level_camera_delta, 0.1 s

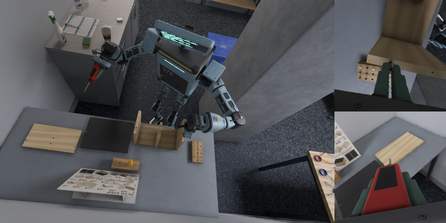R -363 899 744, -48 58 -66, -81 0 58, 42. L 282 1025 398, 0 100 -1, 12 1 99, 6. Base. Camera 2058, 13 87 48, 99 -15 0

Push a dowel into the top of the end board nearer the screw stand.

R500499500500500500490 L500510500500500500494 B500500500
